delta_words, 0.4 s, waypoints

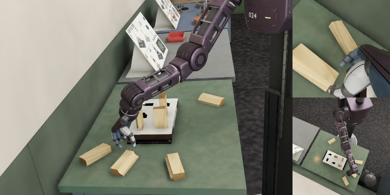R -151 662 1003, 22 97 -11, -86 24 45, 30, tips 12 10 104, 13 68 105, 6 37 62, -8 34 56, -18 33 51. Base. Camera 1565, -5 44 90, 99 12 0

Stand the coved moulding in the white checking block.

R down 23 tipaway 0 close 1t500503500i500497500m500500499r500500500l500499499 B500500500
